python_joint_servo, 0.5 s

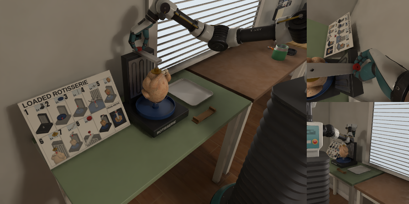R joints 44 55 72 47 -85 -5, 505 -624 1176, 0 0 -100, 98 -21 0, 19, tips 15 32 124, 24 66 125, 6 65 125, -10 40 60, -21 40 54. Torso joints 459. Base. Camera 872 342 1609, -34 -73 -60, -91 41 1
arm.servo_j([0.770, 0.953, 1.251, 0.818, -1.482, -0.081])
arm.gripper.move(0.019)
arm.move_thumb(0.015, 0.032, 0.124)
arm.move_index(0.024, 0.066, 0.125)
arm.move_middle(0.006, 0.065, 0.125)
arm.move_ring(-0.010, 0.040, 0.060)
arm.move_little(-0.021, 0.040, 0.054)
torso.move(0.459)
base.move(0.000, 0.000, 0.000)

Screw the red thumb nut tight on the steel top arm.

arm.servo_j([0.782, 0.791, 1.305, 0.262, -1.609, 0.540])
arm.gripper.move(0.004)
arm.move_thumb(0.017, 0.050, 0.118)
arm.move_index(0.022, 0.057, 0.122)
arm.move_middle(0.006, 0.053, 0.121)
arm.move_ring(-0.010, 0.041, 0.057)
arm.move_little(-0.021, 0.040, 0.052)
